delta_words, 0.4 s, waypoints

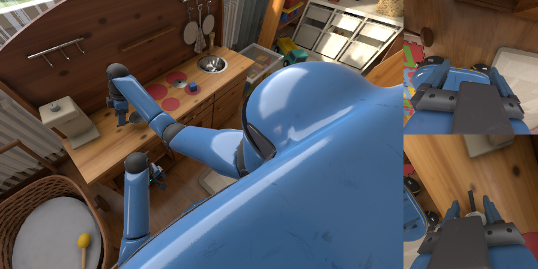R -376 587 478, -31 93 -18, -50 0 87, 56. L -213 728 220, 0 100 0, 70 0 71, 94. Camera 1181, 0 83 55, 100 0 0

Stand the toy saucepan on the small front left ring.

R right 2 down 41 away 1 tipaway 0
